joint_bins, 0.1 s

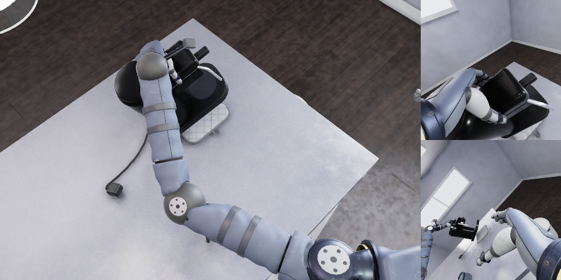R joints 28 33 -7 125 -102 59 -107, 485 -80 312, -9 99 -14, 100 8 -5, 96, tips 15 -12 123, 21 106 124, 4 106 125, -13 107 122, -28 104 102. L joints 80 65 -46 61 72 -70 23, 640 584 294, 25 -27 -93, -87 -48 -10, 90, tips 19 10 123, 20 -95 125, 3 -94 126, -13 -94 122, -28 -105 102. Torso joints 754. Camera -166 469 1267, 51 0 -86, 1 -100 1

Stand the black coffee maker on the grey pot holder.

128 128 128 128 128 128 128 255 128 128 128 128 128 128 128 128 128 128 128 128 128 128 128 128 128 128 128 128 128 128 199 128 128 128 128 128 128 128 128 128 128 128 128 128 128 128 128
